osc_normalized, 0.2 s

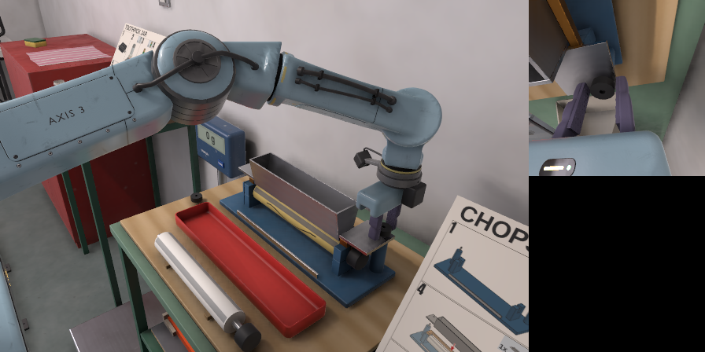R 738 -170 118, 0 0 -100, 100 2 0, 35. Base. Camera 213 -495 533, 53 69 -49, 79 -61 1

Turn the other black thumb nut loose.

[-0.010, -0.044, -0.001, -0.002, 0.000, -0.675, 0.02, 0.000, 0.000, 0.000]
